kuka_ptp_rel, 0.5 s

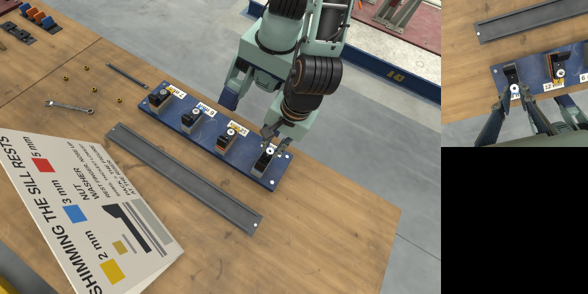R joints -17 19 12 119 -5 44 32, 394 183 115, -1 -1 -100, 0 -100 1, 21. Torso joints 381. Base. Camera 752 194 689, -43 -20 -88, -55 83 8

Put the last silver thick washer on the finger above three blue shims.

PTP_REL {A1 -0.13, A2 0.59, A3 -0.11, A4 0.13, A5 -0.18, A6 -0.70, A7 0.17}
GRIP(17.1)
